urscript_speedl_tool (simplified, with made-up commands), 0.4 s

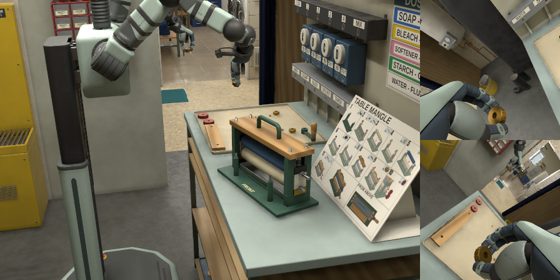R 76 459 1651, 0 100 0, -10 0 100, 19, tips 13 24 104, 20 56 105, 5 54 105, -8 36 47. L -117 459 2232, 1 100 1, -76 2 -65, 21, tips 12 -21 105, 20 -55 106, 5 -54 106, -8 -35 51. Base. Camera 1605, -1 38 93, 100 3 0

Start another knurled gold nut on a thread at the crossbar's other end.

right: speedl(in_tool([0.000, -0.001, 0.000, 0.00, 0.00, 0.00]), a=5)
right: rq_move(242)
right: set_thumb([0.000, 0.000, 0.000])
right: set_index([0.000, 0.000, 0.000])
right: set_middle([0.000, 0.000, 0.000])
right: set_ring([0.000, 0.000, 0.000])
left: speedl(in_tool([-0.001, 0.001, 0.000, 0.00, 0.00, 0.00]), a=5)
left: rq_move(237)
left: set_thumb([0.000, -0.011, -0.001])
left: set_index([0.001, 0.002, -0.001])
left: set_middle([0.000, 0.000, 0.000])
left: set_ring([0.000, 0.001, -0.002])
set_base([0.011, -0.241, 0.102])
